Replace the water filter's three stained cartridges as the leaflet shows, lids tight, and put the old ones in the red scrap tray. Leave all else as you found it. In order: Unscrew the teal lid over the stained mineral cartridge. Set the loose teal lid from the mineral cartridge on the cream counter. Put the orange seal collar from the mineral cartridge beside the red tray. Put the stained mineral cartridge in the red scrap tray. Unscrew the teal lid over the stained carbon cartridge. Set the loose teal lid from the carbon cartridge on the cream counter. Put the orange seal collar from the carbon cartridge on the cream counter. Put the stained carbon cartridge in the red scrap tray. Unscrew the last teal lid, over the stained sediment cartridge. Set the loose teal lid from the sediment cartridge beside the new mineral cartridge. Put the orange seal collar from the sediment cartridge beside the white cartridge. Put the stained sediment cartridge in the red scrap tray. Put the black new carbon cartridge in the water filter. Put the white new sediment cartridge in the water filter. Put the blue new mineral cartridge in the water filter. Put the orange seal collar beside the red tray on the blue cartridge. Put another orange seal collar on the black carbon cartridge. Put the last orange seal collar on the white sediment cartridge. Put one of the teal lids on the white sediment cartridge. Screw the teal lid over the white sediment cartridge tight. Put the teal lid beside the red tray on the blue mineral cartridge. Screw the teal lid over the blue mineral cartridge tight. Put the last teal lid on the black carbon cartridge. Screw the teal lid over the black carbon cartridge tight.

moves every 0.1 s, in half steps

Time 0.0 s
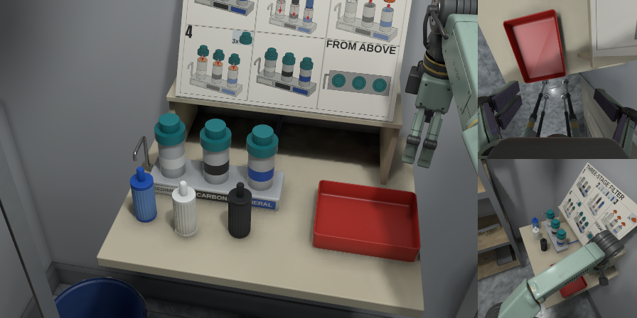C541 R582650438500600500538500593120e583612351

hold
R499488499500498500500
R496470499500496500500
R481452494500492500500
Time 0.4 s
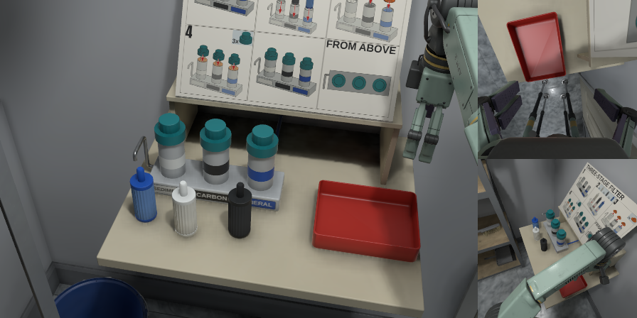C541 R582647438500600500536500593120e584611351

R460440488500490500500
R435450480500488500500e507490501
R418472472500488500500e503500497
R407492469500488500500e496510496
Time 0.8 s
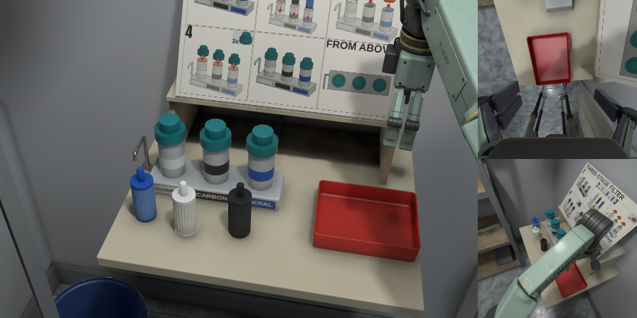C541 R567637433500600501527499596120e585609351

R403500468500488500500e491514498
R405502469499488501500
R406504470499488501500
R418506475499490501500
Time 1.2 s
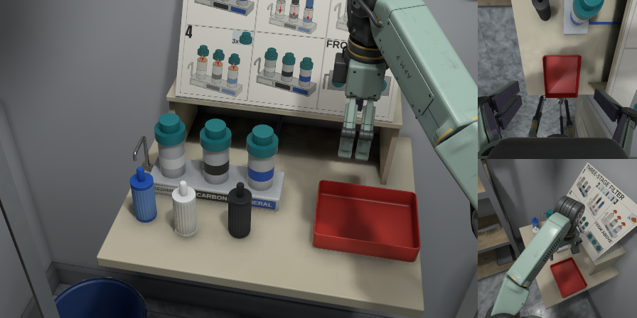C541 R549637428501600500520499598120e582612352

R438510480499490501500
R462508488
hold
R497502500
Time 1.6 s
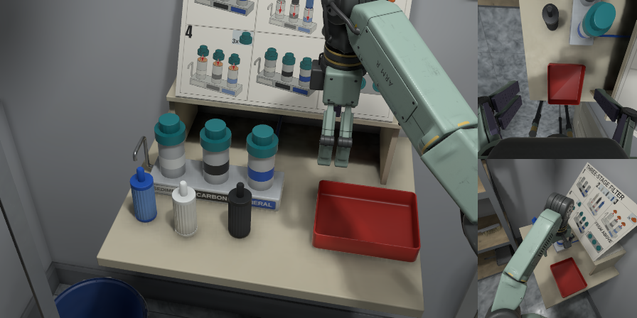C541 R540639425501600500516500599120e581613353

hold
hold
B502500500
B510501500
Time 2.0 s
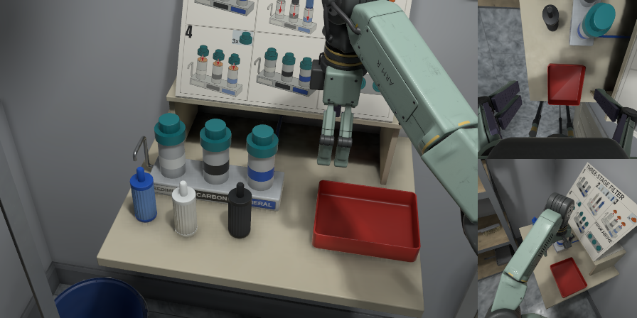C541 R540639425500600500516500599120e580613353

B525501500
B541502500
R496504502500500500500 B550502500
R497502500 B552503499
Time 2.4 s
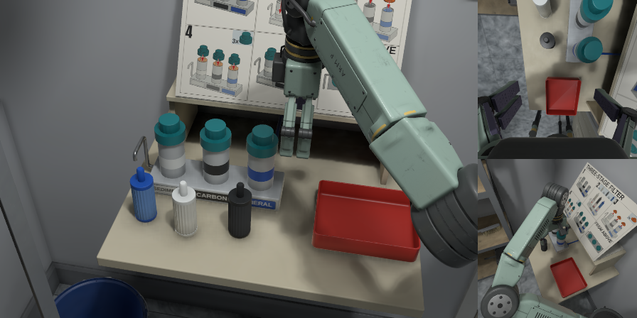C541 R523639431500600500516500599120e567613357

R500500500 B544503500
B532502500
B515500500
hold
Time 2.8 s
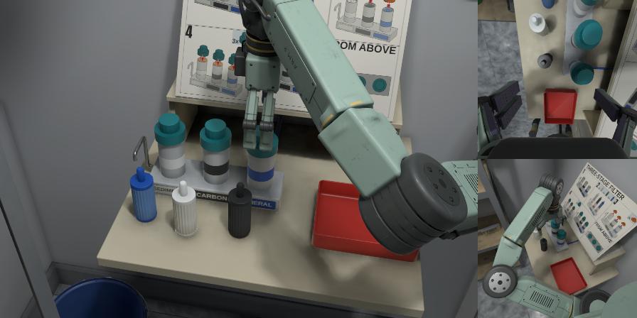C541 R512639435500600500516500599120e553613362

hold
hold
hold
hold
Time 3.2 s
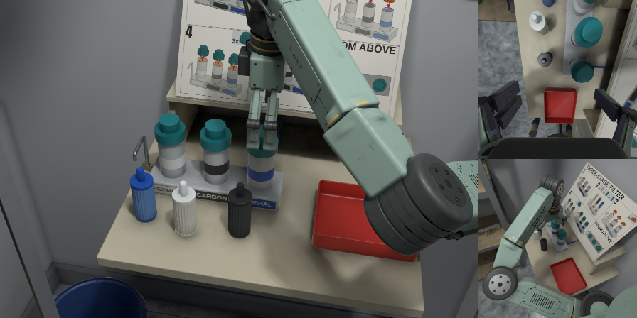C541 R513639434500600500516500599120e554613362

hold
R500506516500514500460
R499516534500530500460
R499526558500544500460
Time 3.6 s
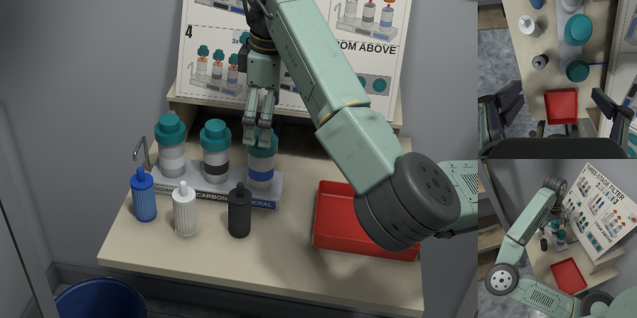C541 R513641439500600500530500596110e551615364

R499530568500546500460
R498528565500544500460
R499520547500536500460
R500510524501522501467
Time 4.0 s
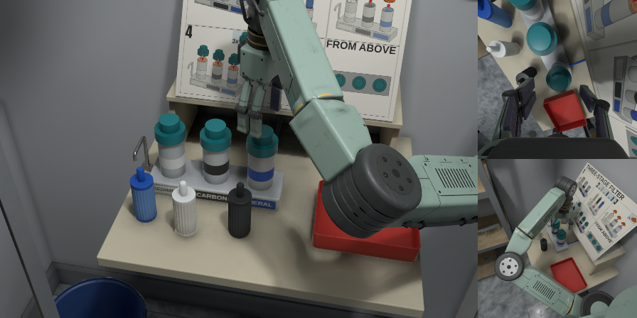C541 R513646451500600500554500584079e543619373

R501504508
hold
hold
hold
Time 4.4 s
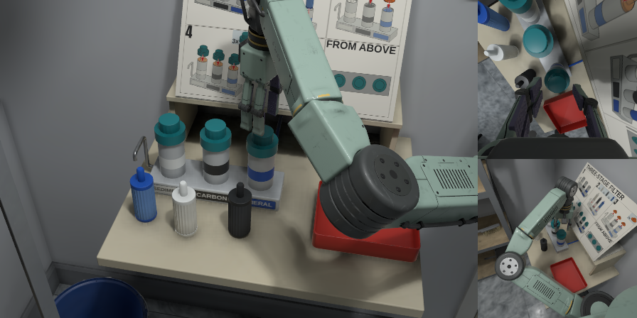C541 R513646452500600500557500582055e542619373

R501510499
R501520499
R501528499
R501528499
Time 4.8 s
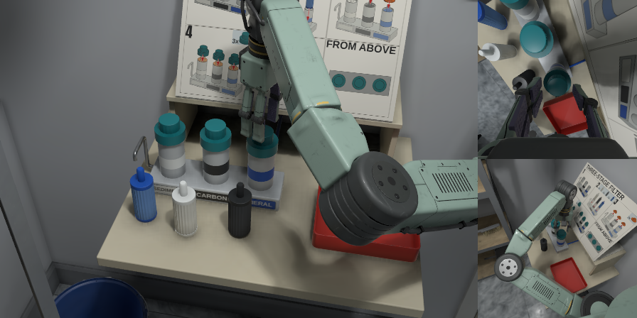C541 R513651451500600500557500582055e542621372

R500526500
R500522500
R500516500
R500510500
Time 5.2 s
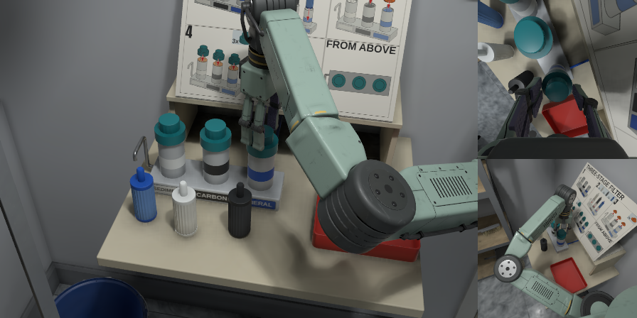C541 R513655451500600500557500582055e542624371

hold
hold
R500500500500500500460
R500500500500500500460
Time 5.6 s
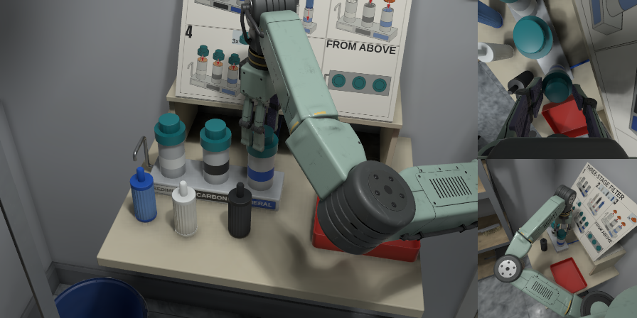C541 R513655451500600500557500582050e542624371

R500500500500500500460
R500500500500500500460
R500500500500500500461
hold
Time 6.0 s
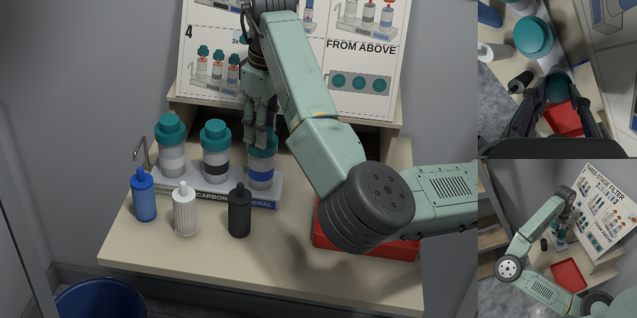C541 R513655451500600500557500582038e542624371

hold
hold
R500500500500460500500e511478496
R500500500500418500500
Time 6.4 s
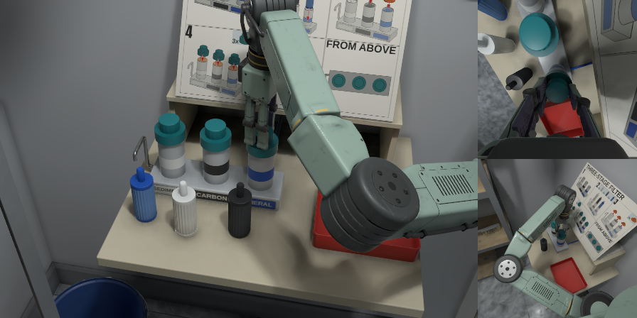C541 R513655451500600500541500591038e542622371

R500500500500396500500
R500500500500388500500
R500500500500386500500
R500500500500386500500e513478501
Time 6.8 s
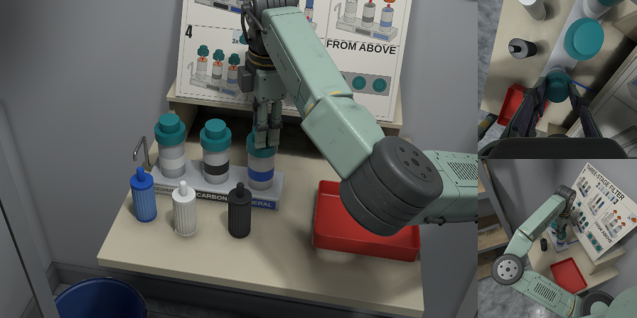C541 R513655451500600500461500592038e547614370

R500500500500386500500e501498501
R500500500500386500500e501496501
R501500501500386500500e503494500
R501500501500384500500e503494500
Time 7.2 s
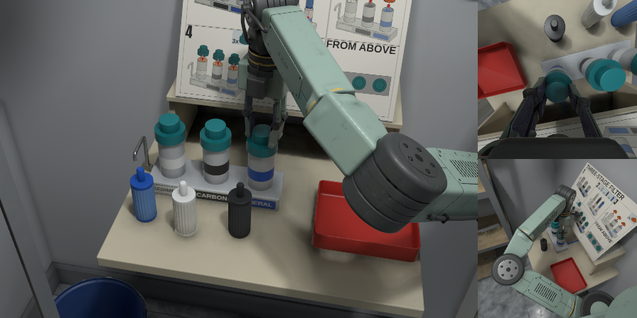C541 R513655451500600500406500533038e548612370

R501500501500388500500e497504500
R501500501500386500500e500500500
R500500500500384500500e500500500
R500500503500386500500e500500500
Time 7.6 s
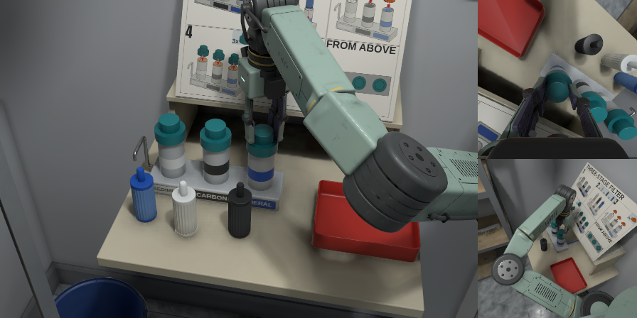C541 R513655451500600500412500452038e548612370

R500500503500386500500e503498497
R499500501500386500500e499502499
R499500501500384500500e500500500
R499500501500386500500e500502500
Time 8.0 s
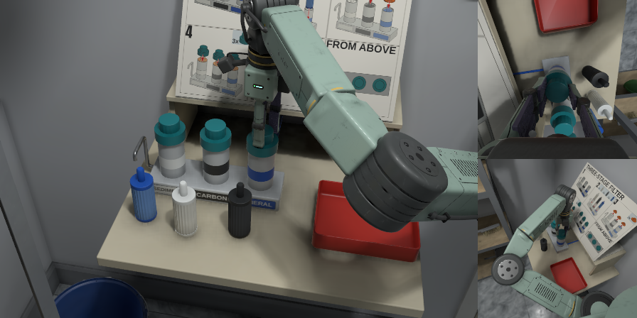C541 R513655451500600500476500403038e548612370

R499500501500386500500e497504500
R499500501500384500500e497504500
R499500501500386500500e497506500
R499500501500388500500e501496501
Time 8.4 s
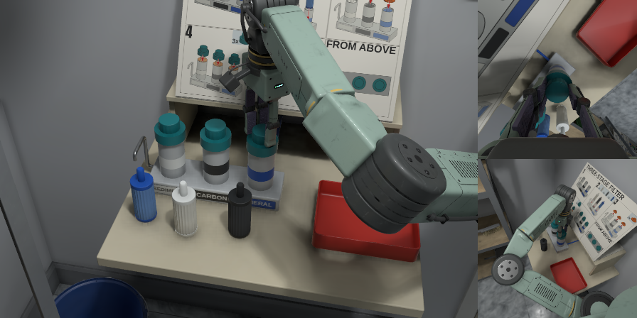C541 R513655451500600500557500418038e548613370

R499500501500392500500e500498500
R499500501499402501510
R499500501499440501509
R500500500500476500500e503496500
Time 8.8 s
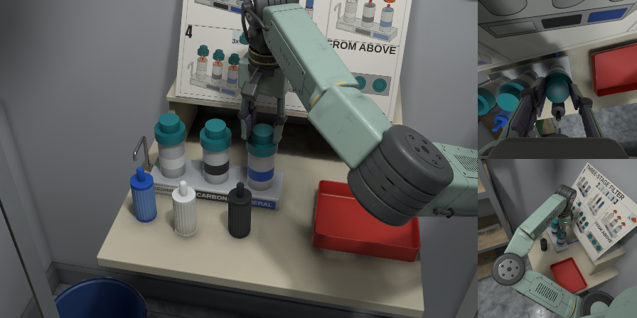C541 R513655452500600500592500461046e549610370

R499498499500502500500
R499496499500518500500
R500496500500550500500
R500498500500582500500
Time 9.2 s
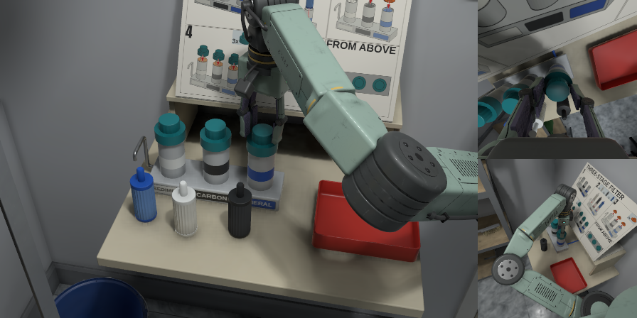C541 R513654451500600500584500446047e548612370

R500500500500602500500
R500500500500610500500
R500500500500614500500e483530504
R500500500500614500500e489518504
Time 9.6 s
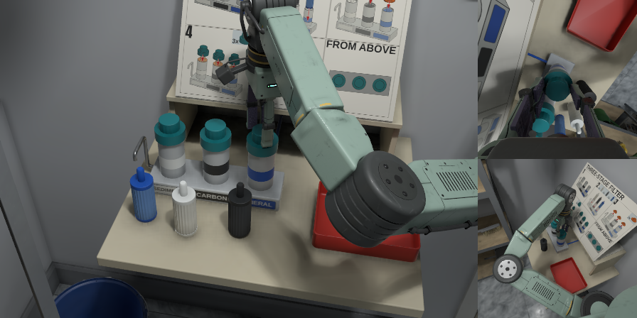C541 R513654451500600500512500401047e544620370

R501500501500614500500e497502503
R500500500500614500500e499502501
R500502500499614501500e503494500
R500500500500612500500e499502501
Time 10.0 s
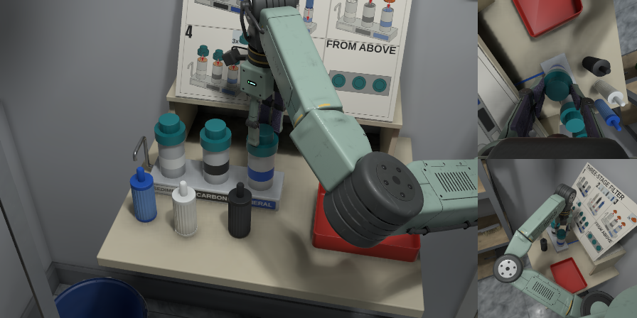C541 R513654451500600500435500424047e543620371

R501500499500612500500e501498499
R500500500500612500500e497508500
R500500500500614500500e500498500
R500500500500614500500e500500500
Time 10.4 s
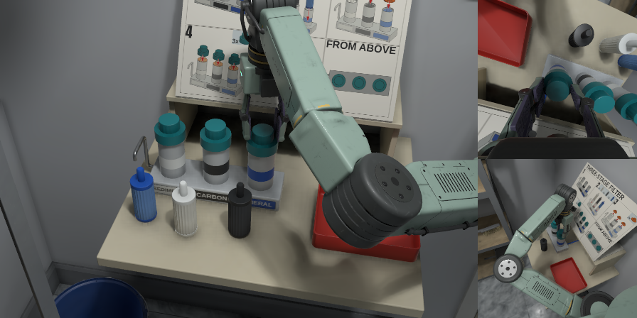C541 R513654451500600500401500486047e543621371

R499500499500614500500e503494500
R500502500500612500500e499504501
R500500500500610500500e500500500
R500500500500614500500e501498499
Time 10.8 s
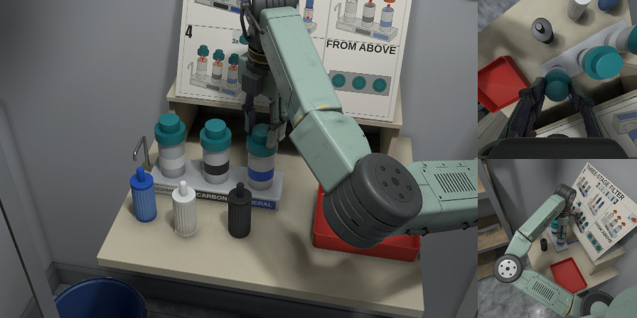C541 R513654451500600500430500571047e543621371

R500500500500614500500e500498500
R500500500500614500500e500500500
R500500500500614500500e499502501
R500502500500612500500e503494500
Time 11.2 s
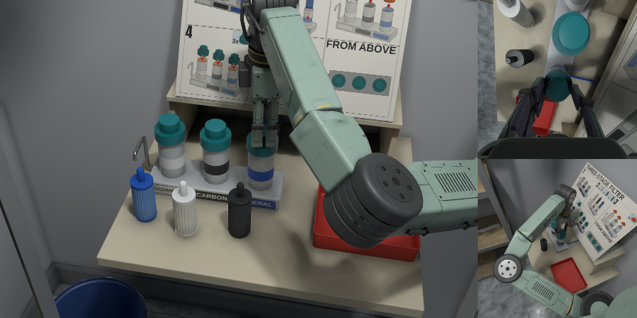C541 R513654451500600500505500600047e543621371

R500504500500606500500e497506500
R500504500500596500460e497508500
R500502500500560500460
R500500500500520500460
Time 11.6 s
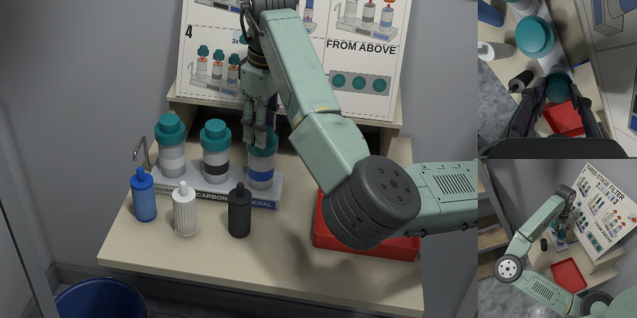C541 R513655451500600500557500582039e543622371

R501500501500502500460
R500500500
hold
hold
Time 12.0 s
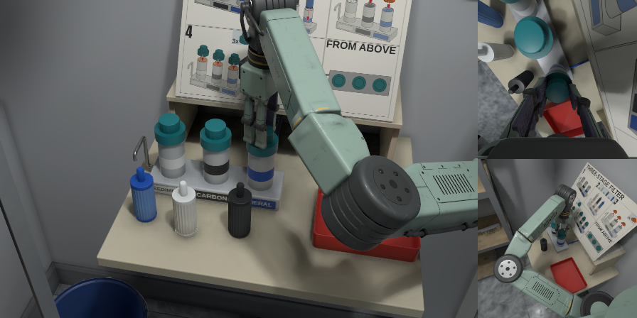C541 R513655451500600500557500582038e543622371

hold
hold
R500500500500460500500e511478496
R500500500500418500500
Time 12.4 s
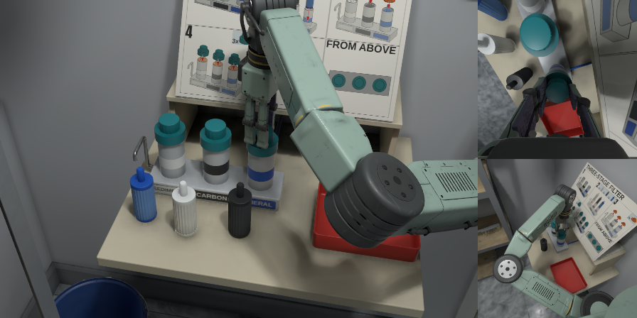C541 R513655451500600500548500588038e543620370

R500500500500394500500
R500498500500388500500
R500498500500388500500e514476499
R500500500500388500500e507488501
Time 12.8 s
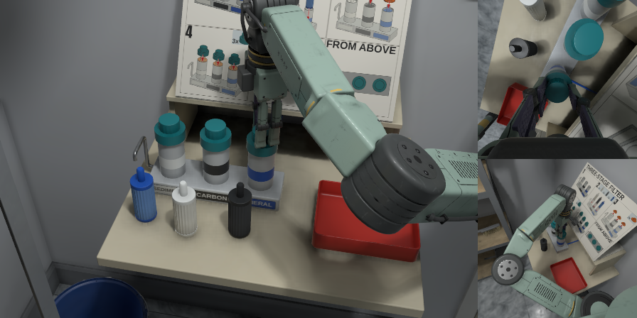C541 R513655451500600500462500592038e548613370

R500498500500386500500e501496501
R500498500500382500500e499502501
R501498501500384500500e501496501
R501498501500384500500e499500501
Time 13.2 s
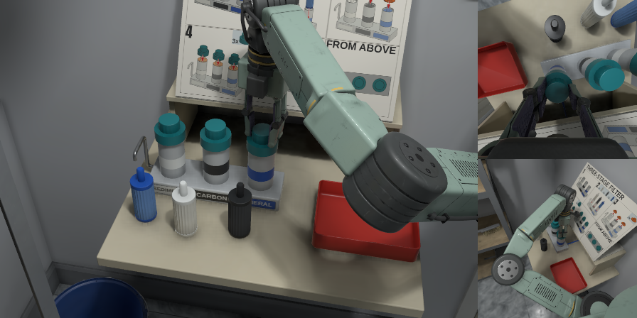C541 R513654451500600500405500532038e548612370

R501498501500386500500e500498500
R501498501500388500500e500500500
R501498501500386500500e499502501
R499498501500384500500e501496501
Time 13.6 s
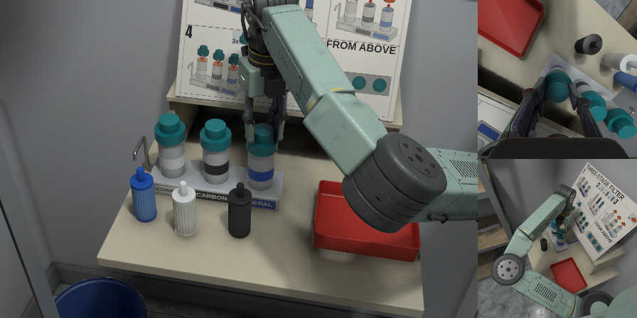C541 R513654451500600500412500452038e548612370

R499498501500384500500e497500503
R499498501500384500500e500498500
R499498501500386500500e500500500
R499498501500384500500e500502500
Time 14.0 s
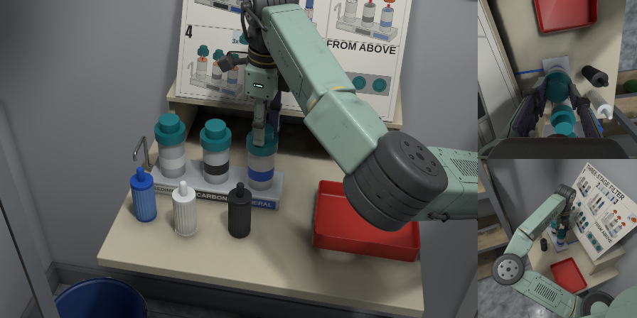C541 R513654451500600500477500403038e548612370

R499498501500384500500e501498501
R499498501500386500500e497502500
R499500501500386500500e500498500
R499500501500388500500e500498500
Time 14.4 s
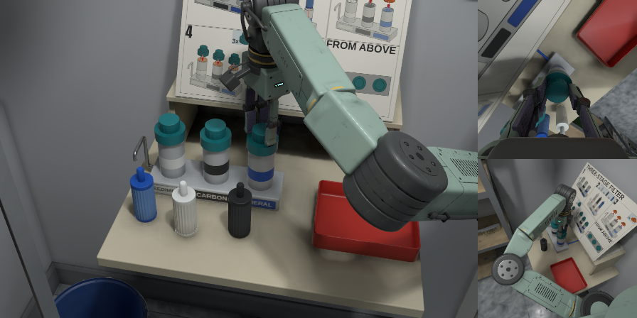C541 R513654451500600500557500418038e548612370

R499498501500392500500e497504500
R499500501500402500510e497504500
R499500501500438500509
hold
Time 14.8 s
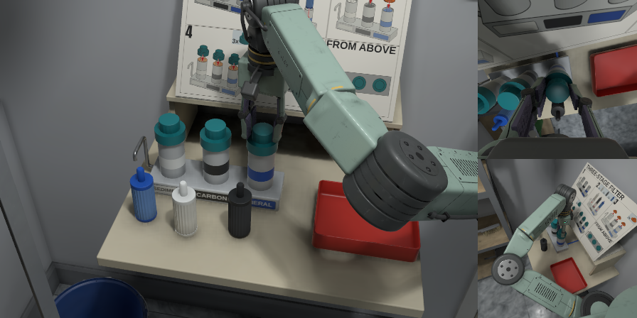C541 R513654452500600500592500462045e548612370

R499496499500502500500
R500494497500518500500
R501496499500550500500
R501500501500582500500e479536503
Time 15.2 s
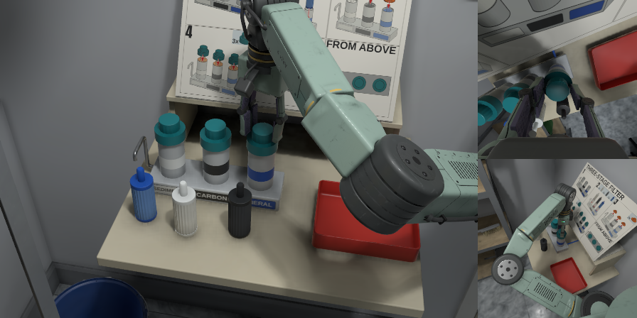C541 R513653451500600500585500447047e547613370

R500502500499602501500
R500500500500612500500
R500500500500612500500e489518504
R499502501500612500500e496506502
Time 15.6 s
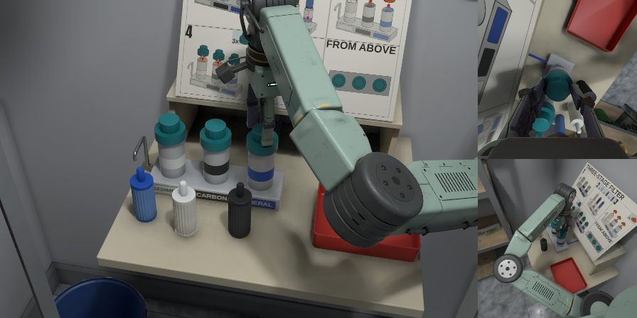C541 R513653451500600501522500403047e543621371

R500500500499612501500e500498500
R500500500500614500500e503494500
R500500500500614500500e501500499
R500500500500614500500e500502500
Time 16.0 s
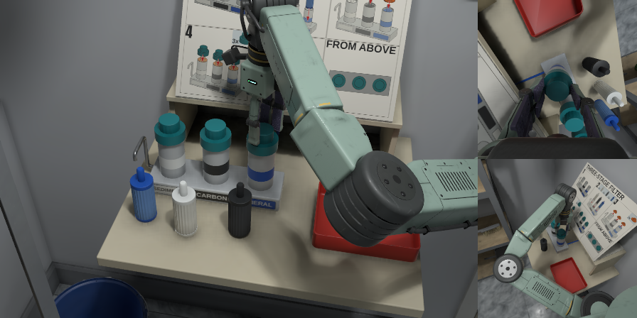C541 R513653451500600500436500423047e543620371

R500500500500616500500e499502501
R500500500500616500500e504494498
R500500500500612500500e497504500
R500500500500610500500e500500500
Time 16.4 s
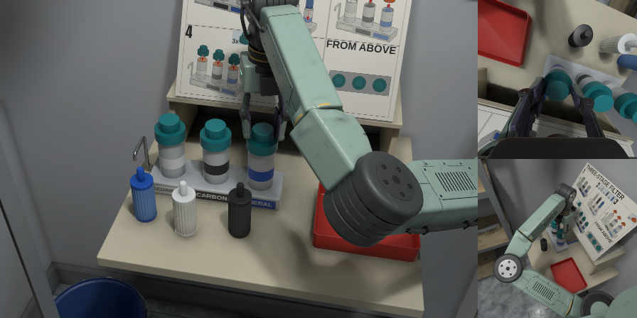C541 R513653451500600500400500496047e543620371

R500500500500612500500e500500500
R500500500500616500500e504494498
R500500500500614500500e497504500
R500500500500614500500e500500500
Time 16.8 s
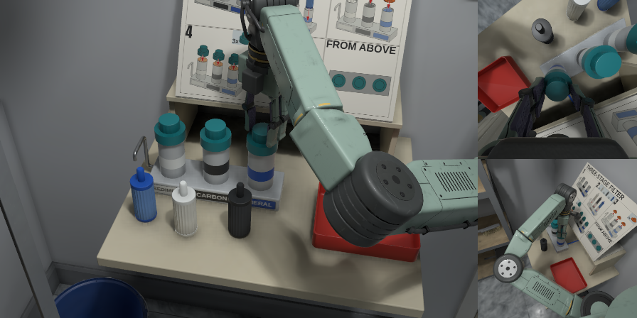C541 R513653451500600500430500572047e543620371

R500500500500612500500e503496500
R500500500500612500500e500500500
R500500500500612500500e499504499
R500502500500614500500e497506500
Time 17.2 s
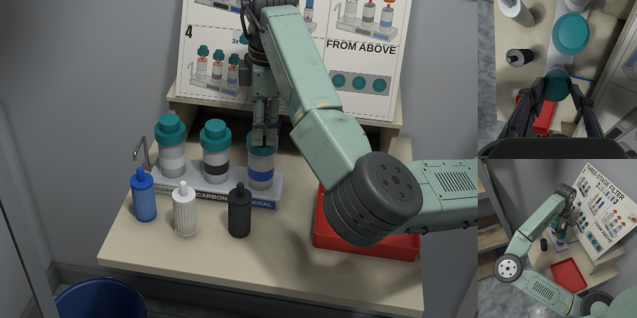C541 R513653451500600500494500600047e543621371

R500504500500608500500e501500499
R500504500500596500460e501498499
R500502500500558500460
R500500500500522500460
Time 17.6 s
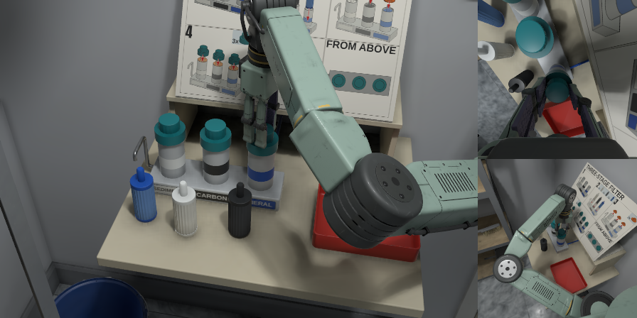C541 R513654451500600500557500582039e543621371

R500500500500502500460
hold
hold
R500500500500460500500
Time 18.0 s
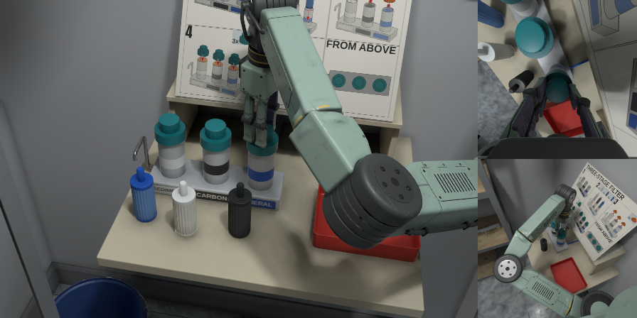C541 R513654451500600500555500584038e543621371

R500500500500418500500
R500500500500394500500e527452497
R500500500500390500500
R500500500500386500500e513478501
